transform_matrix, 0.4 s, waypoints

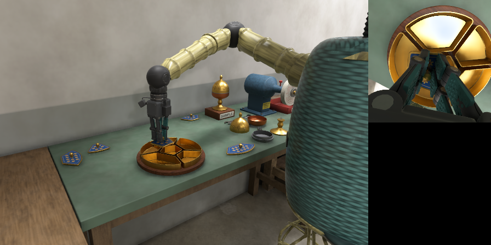R 654 -87 107, 2 2 -100, -26 -97 -2, 13. Base. Camera 219 733 499, 35 -87 -34, -93 -37 -1
matrix: 0.966 -0.258 0.019 0.654 -0.259 -0.966 0.015 -0.087 0.015 -0.020 -1.000 0.107; gripper: 0.013
base: 0.000 0.000 0.000

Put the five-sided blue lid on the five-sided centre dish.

matrix: 0.992 -0.125 0.006 0.633 -0.125 -0.992 0.005 -0.114 0.006 -0.005 -1.000 0.082; gripper: 0.000
